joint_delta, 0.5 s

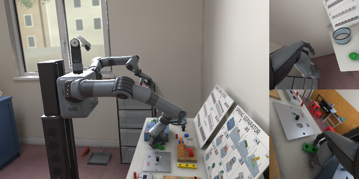R joints 91 43 -116 68 -60 94 3, 511 -193 -1, 0 0 -100, -88 -47 0, 11, tips 17 25 108, 25 60 109, 6 44 69, -13 40 61. L joints 119 119 -110 127 -102 66 -131, 461 332 214, 1 1 -100, -96 -28 -1, 23, tips 18 -19 108, 26 -73 109, 6 -44 75, -13 -40 66. Torso joints 579. Base. Camera 479 -1294 573, -7 97 -22, 100 6 -5

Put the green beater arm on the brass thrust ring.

R635554501649387536312497t500501499i500496498m500501496r500501498 L499499499501498499502501t500500500i500500500m500500499r500500500 T501 B500500500
